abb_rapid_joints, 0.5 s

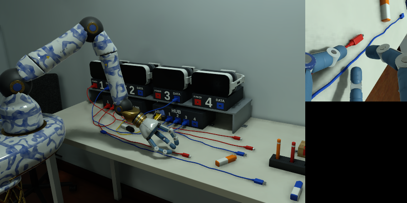R joints 25 56 -14 117 45 -41 63, 397 -433 38, 15 -80 -58, -79 -45 42, 31, tips 0 -23 147, 20 12 147, -20 12 147. Torso joints 573. Base. Camera -526 -1036 612, 76 56 -33, 58 -81 -6
MoveAbsJ [24.9,56.0,-14.1,117.2,44.7,-41.2,63.0], vmax, fine, tool0;
g_MoveTo 31.0;
Set_thumb [0.0,-23.2,147.1];
Set_index [20.3,11.9,146.7];
Set_middle [-20.5,12.0,146.9];
Set_torso [573.0];
Set_base [0.0,0.0,0.0];

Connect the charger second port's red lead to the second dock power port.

MoveAbsJ [25.8,61.1,-17.1,105.3,54.7,-33.7,56.0], vmax, fine, tool0;
g_MoveTo 30.7;
Set_thumb [0.0,-22.7,146.7];
Set_index [19.8,11.3,146.5];
Set_middle [-19.7,11.5,146.8];
Set_base [0.1,0.0,0.0];
